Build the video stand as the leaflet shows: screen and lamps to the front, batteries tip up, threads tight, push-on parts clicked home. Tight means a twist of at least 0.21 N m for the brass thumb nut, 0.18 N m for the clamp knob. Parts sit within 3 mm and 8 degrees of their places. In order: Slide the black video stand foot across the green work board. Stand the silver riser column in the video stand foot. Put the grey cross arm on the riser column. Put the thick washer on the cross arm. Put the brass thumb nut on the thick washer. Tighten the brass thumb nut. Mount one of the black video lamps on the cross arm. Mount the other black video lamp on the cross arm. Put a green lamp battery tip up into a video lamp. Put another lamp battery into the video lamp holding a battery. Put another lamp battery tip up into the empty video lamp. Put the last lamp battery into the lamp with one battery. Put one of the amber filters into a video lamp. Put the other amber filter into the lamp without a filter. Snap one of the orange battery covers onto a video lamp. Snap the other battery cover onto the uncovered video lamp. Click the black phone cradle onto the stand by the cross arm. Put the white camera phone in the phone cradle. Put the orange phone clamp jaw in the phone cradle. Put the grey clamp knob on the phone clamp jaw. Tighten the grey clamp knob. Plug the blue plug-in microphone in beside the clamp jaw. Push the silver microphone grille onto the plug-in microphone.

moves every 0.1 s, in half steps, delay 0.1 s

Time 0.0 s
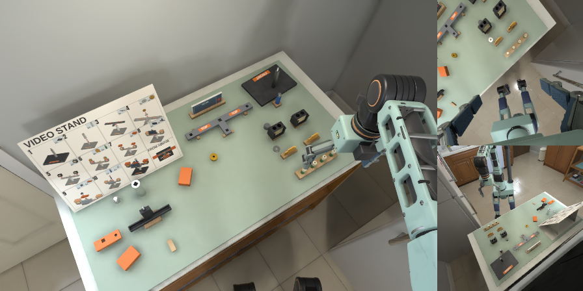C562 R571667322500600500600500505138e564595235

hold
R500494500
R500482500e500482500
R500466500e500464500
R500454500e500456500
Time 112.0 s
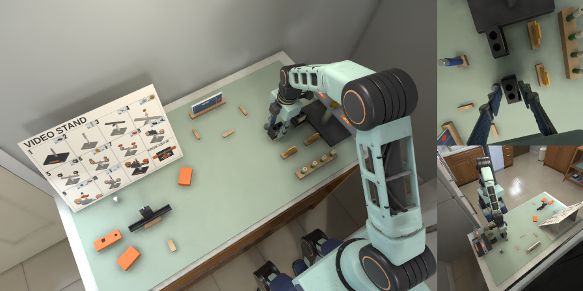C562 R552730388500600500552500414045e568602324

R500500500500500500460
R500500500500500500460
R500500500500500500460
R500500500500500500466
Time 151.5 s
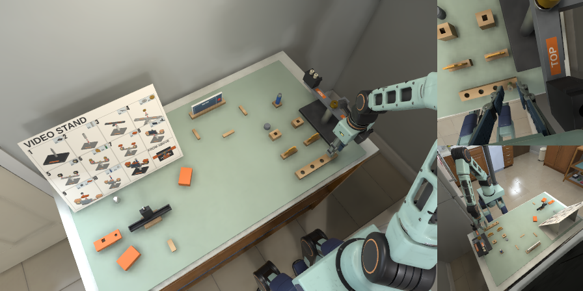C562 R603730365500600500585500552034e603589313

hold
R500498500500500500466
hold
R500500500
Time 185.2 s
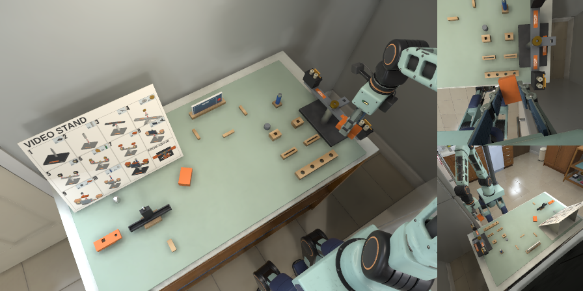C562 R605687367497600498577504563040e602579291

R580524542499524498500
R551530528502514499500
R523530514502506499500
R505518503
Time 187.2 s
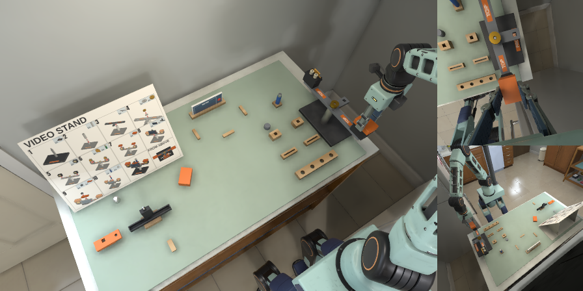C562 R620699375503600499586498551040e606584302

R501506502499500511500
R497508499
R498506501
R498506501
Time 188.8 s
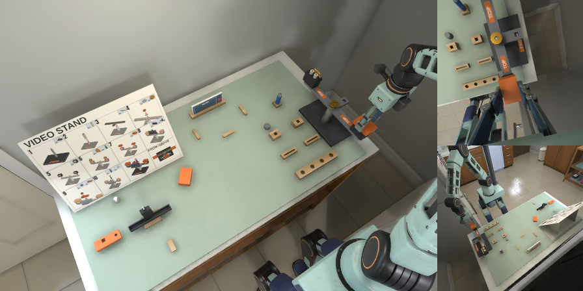C562 R620700375498600499586502551040e608584303

hold
hold
R498504501500500500511
hold
hold
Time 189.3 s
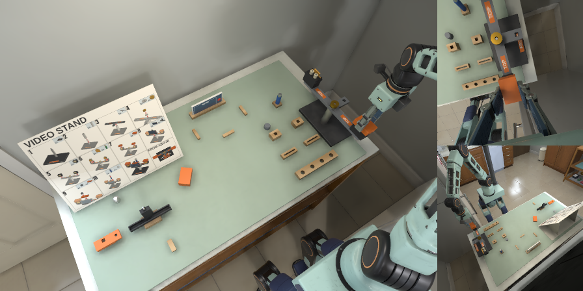C562 R619700375498600499586502551042e608584302

R500502500
hold
hold
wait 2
R500482500
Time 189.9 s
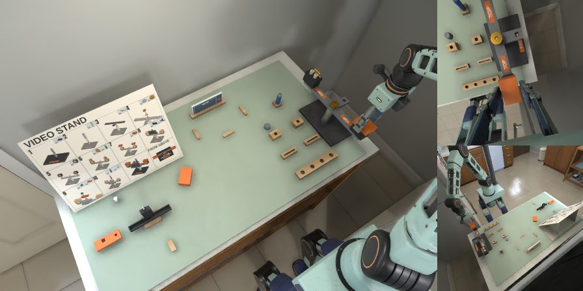C562 R619701375498600499586502551051e608584303

R496466499
R471456494500504500500
R441458487500508500500
R406470481500512500500
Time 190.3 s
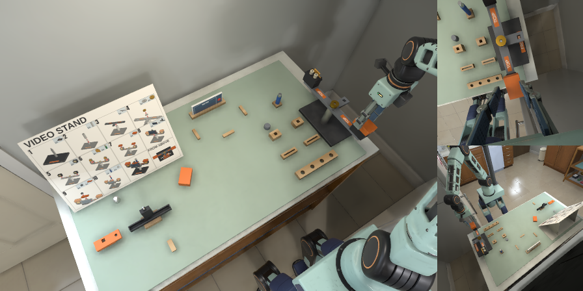C562 R613692374498600499587502549051e604581297

R384488475499514498500
R377502475499514498500
R377508475500514500503
R375512474499514503500
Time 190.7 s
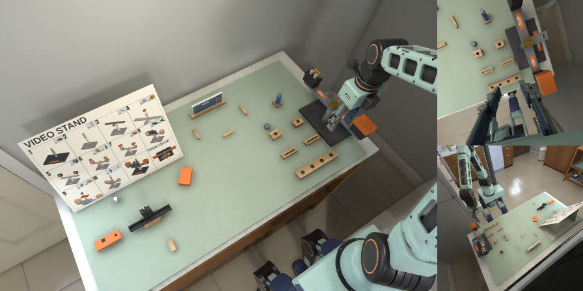C562 R587691368500600499592501539053e596579292

R377514473499514503500
R377518473501516502500
R379520475500516500500
R379522475500514500500
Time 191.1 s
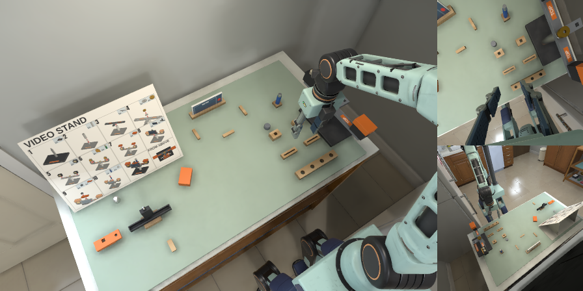C562 R563694363500600499596501529054e591579293

R379524475501514502503e472512530
R379526475501514502500
R377528475501514502504
R377530473501514502500
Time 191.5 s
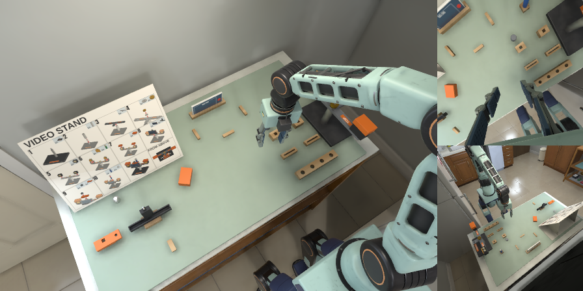C562 R537700358500600499598500519058e584582299

R377530473501516502500
R384532475501516502500
R382536476501514502500
R384538475501514502500
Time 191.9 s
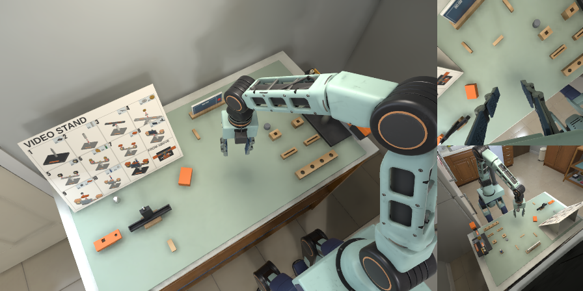C562 R510707352501600499600500507058e570588307

R384542475501514502503
R384548475501514502500
R390552477501512502500
R404556480501512502500
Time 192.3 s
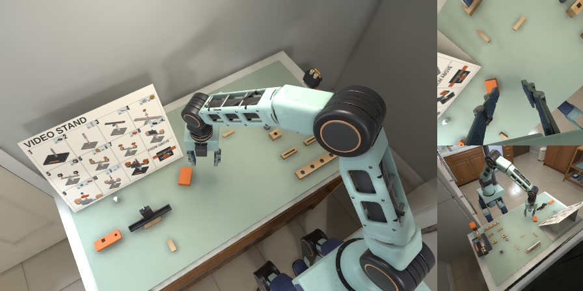C562 R484717346501600499600499497061e552599312

R422558486503510501500
R450552493e461544508
R476538497501502504500e484526509
R494520502e495510506
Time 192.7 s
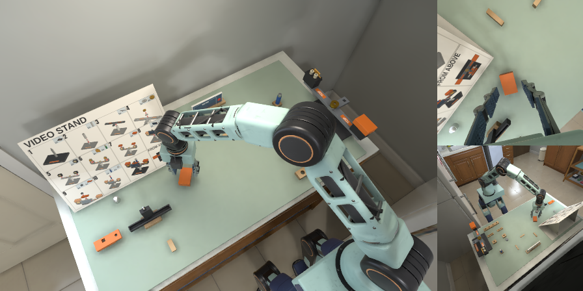C562 R469729343501600499600499491061e538613313

Re501500502
hold
hold
R500500500
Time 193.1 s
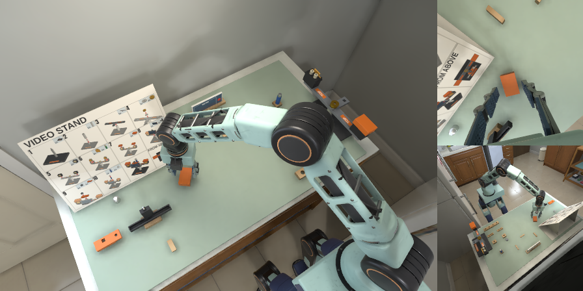C562 R469730343500600499600500491061e537614314

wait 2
R500510500
R500520500
R501528502501500497500
R501530502
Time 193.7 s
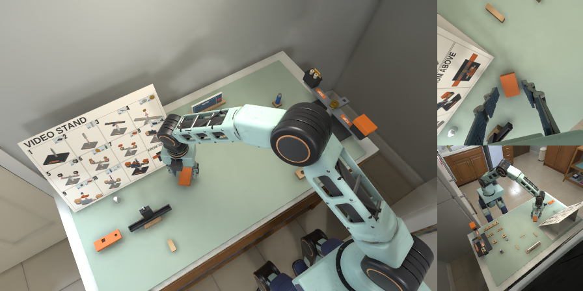C562 R469733343500600500600500491061e536616314

R500528500
R500522500
R500512500
hold
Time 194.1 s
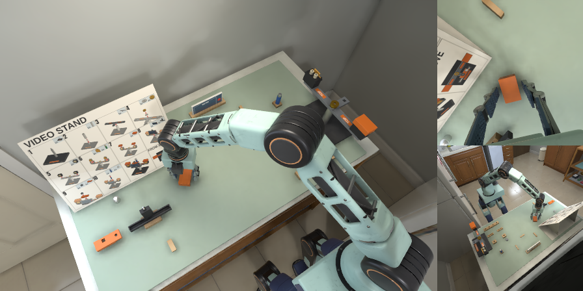C562 R469739343501600500600499491061e534618315

R500500500
R500500500500500500460
R500500500500500500460
R500500500500500500460
R500500500500500500460
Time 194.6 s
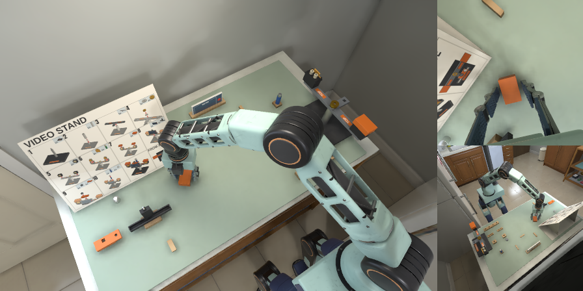C562 R469739343501600500600499491049e534618315

R500500500500500500460
R500500500500500500490
R500500500500500500490
R500500500500500500490
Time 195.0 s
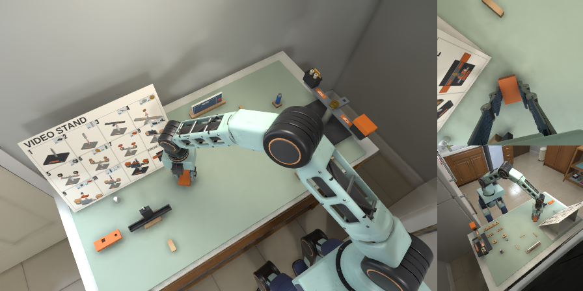C562 R469739343501600500600499491040e534618315

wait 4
R503484503
R511468507
R530454522500496500500
R551446537498492501500
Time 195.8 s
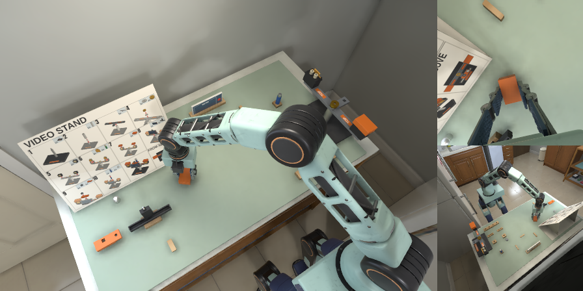C562 R470735344501600500600499491040e536616315

R571442553498490501500
R582444561498488501500
R585448564500486500500e569466520
R590450566499486498500
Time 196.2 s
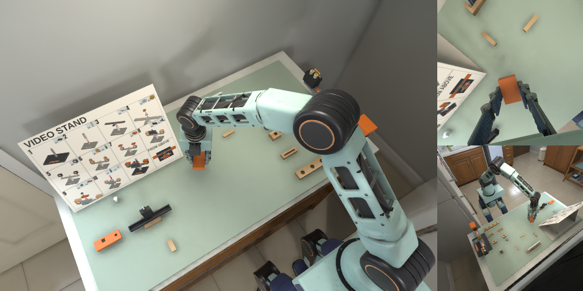C562 R486722356499600500600501500040e553605318

R590454568499486498500
R587458565500488500500
R590458566500488500500
R590460566499486498500
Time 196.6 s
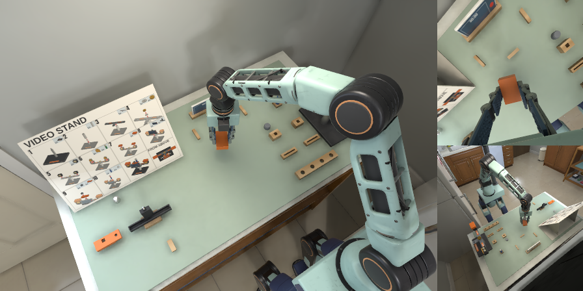C562 R504713369499600500600501509040e563600320

R592462568499486498500
R590464566500486500500
R593464570500486500500
R593466570500486500500e550506520
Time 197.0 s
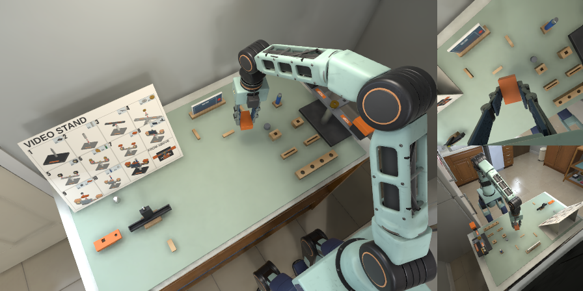C562 R524704384499600499598501520040e575598322

R593468570500486500500e549510523
R592470568500486500500e543512522
R592472568500486500500
R595472571500486500500
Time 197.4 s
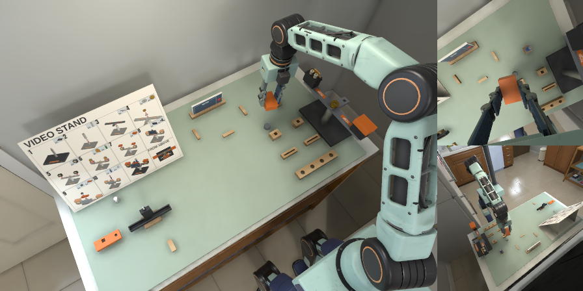C562 R544697399498600499595502530040e585600327

R595476571500486500500
R595478571500486500500
R596482573502486499500
R595486569502486499500
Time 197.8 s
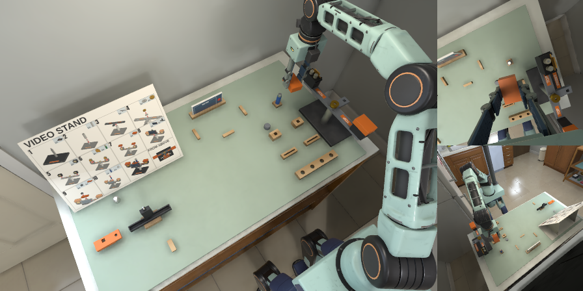C562 R565691415497600498591503541040e593606334

R587496563502488499500
R572510555502490499500
R547522536499492498500
R520526517
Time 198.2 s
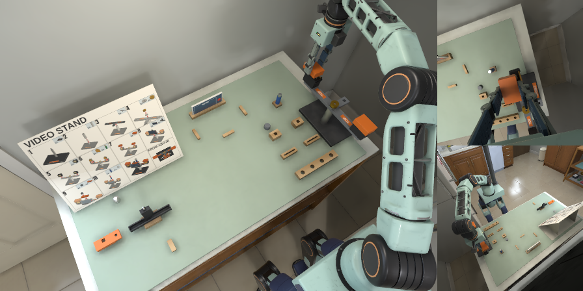C562 R584690429497600498587504549040e598620343

R506516505
R501504502502500499500
hold
R500500500
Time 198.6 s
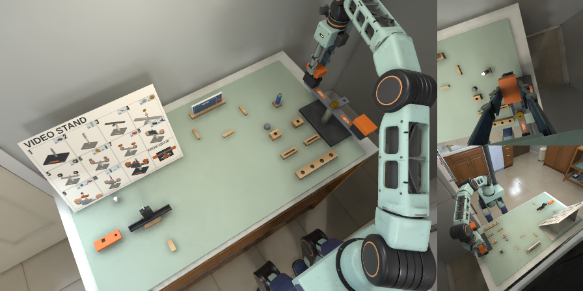C562 R586694431498600498586503551040e599624345

hold
hold
R494506500501500489500
R490512501500500481500
R488514502500500479500
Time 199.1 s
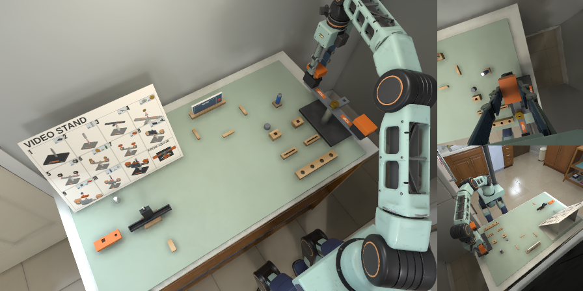C562 R586694431500600499586501551040e598623345

R494514500499500482500
R496512501501498489500
R498512501501500496500
R506506498
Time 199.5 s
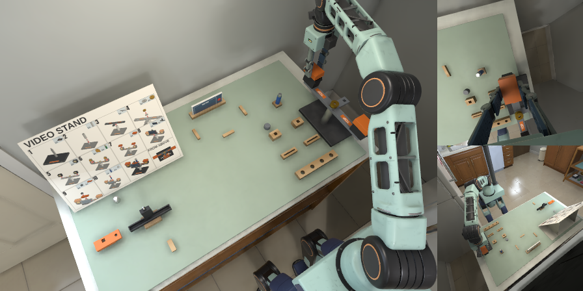C562 R584698431513599499585489551040e591625346

R510502497499500503500
R510500497501500510500
R508504498501500516500
R506504500500500519500
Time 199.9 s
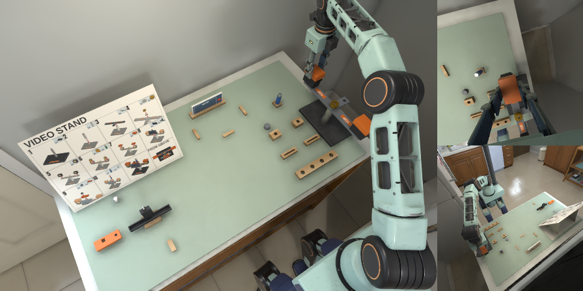C562 R586698431511599498586492551040e593624345

R504506501500500519500
R500508500500500513500
R496508501
R496508501
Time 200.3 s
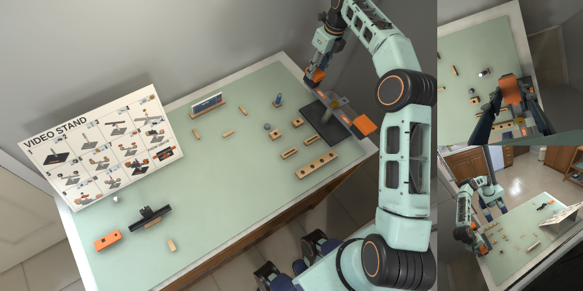C562 R587700431498600499586503551040e599623345

R498506501
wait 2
R498510501
R498514501
R498520501
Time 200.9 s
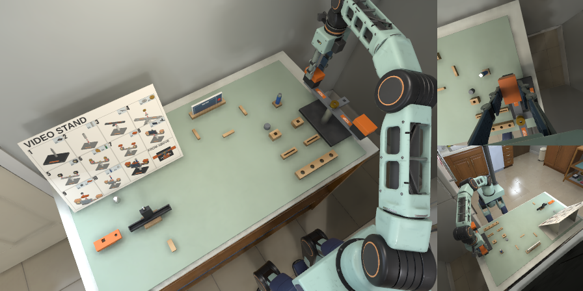C562 R586700431498600499586502551040e599623345

R498524501
hold
hold
R498514501
